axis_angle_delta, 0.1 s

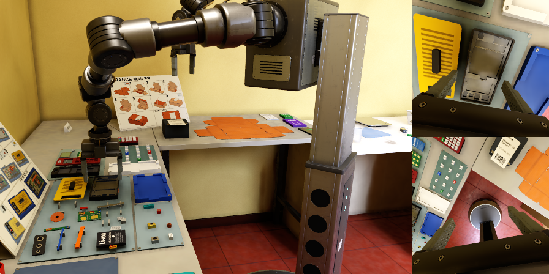R 526 -43 335, 0 0 -100, 0 -100 0, 110. L 473 459 43, -1 0 -100, -71 -71 0, 93. Base. Camera -372 1175 476, 52 -81 -27, -84 -54 2

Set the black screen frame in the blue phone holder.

right position: 0.0 0.0 0.0
left position: 0.0 0.0 -0.5; rotation: -0.03 -0.41 -0.91 0.4
base: 0.0 0.0 0.0
